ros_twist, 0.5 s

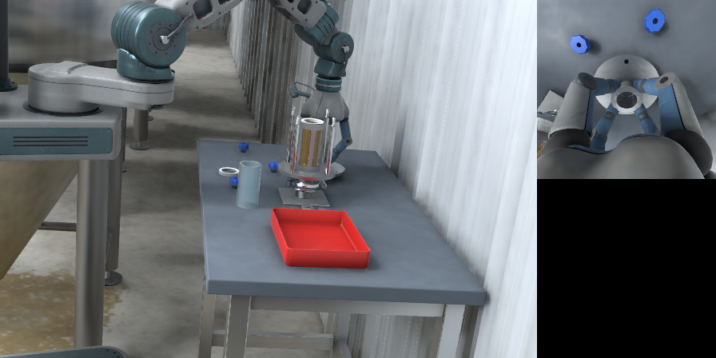R 656 41 48, 0 0 -100, 97 -26 0, 32, tips 0 -26 156, 26 0 156, 0 26 156, -25 0 156. Camera -151 -1603 577, 36 88 -31, 93 -35 10

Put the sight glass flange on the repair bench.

twist: {linear: {x: 0.001, y: 0.000, z: -0.001}, angular: {x: 0.00, y: 0.00, z: 0.00}}
gripper: {position: 0.051}
thumb: {thumb_x: 0.000, thumb_y: -0.064, thumb_z: 0.018}
index: {index_x: 0.085, index_y: 0.002, index_z: 0.035}
middle: {middle_x: -0.002, middle_y: 0.085, middle_z: 0.035}
ring: {ring_x: -0.081, ring_y: 0.002, ring_z: 0.032}
